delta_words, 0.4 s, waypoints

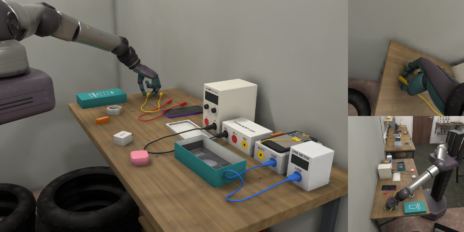R -110 391 1353, -1 100 6, 99 0 13, 21, tips 15 29 125, 23 65 126, 6 65 126, -10 41 66, -22 39 59. Base. Camera 408, 0 35 94, 100 0 0

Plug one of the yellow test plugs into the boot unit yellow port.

R down 1 close 11t500505500i500494500m500494500r500500500l500500500 B500500500
